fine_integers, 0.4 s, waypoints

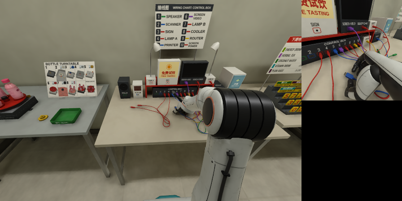R 723 -99 2, 39 32 -86, 64 -77 0, 15, tips 24 40 154, 25 93 156, 9 62 105, -14 57 93, -30 55 84. Base. Head -3 37. Camera 28 151 622, 80 -4 -60, -5 -100 0
72329,-9865,190,-26985,-9764,-7394,1543,2401,4046,15435,2450,9281,15649,872,6157,10534,-1365,5698,9349,-2991,5496,8431,0,0,0,-513,6441

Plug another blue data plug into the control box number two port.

72219,-9856,168,-27670,-8595,-7667,1520,2411,4029,15455,2397,9282,15637,875,6136,10507,-1375,5742,9332,-2952,5498,8428,21,0,0,-512,6444
